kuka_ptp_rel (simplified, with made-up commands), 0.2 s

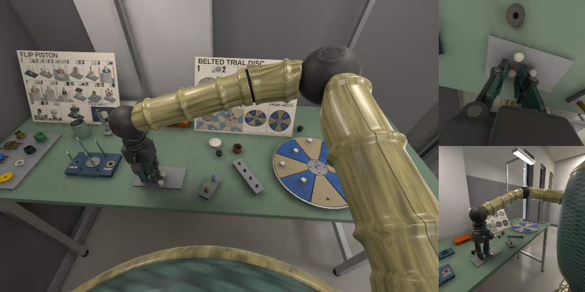R joints 102 -12 77 100 -80 -73 98, 445 368 34, 0 0 -100, 20 -98 0, 24. Torso joints 604. Base. Head 17 47. Camera 127 23 603, 66 20 -73, 29 -96 0

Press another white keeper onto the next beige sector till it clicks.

PTP_REL {A1 -0.04, A2 -0.06, A3 -0.12, A4 0.01, A5 -0.04, A6 0.13, A7 0.06}
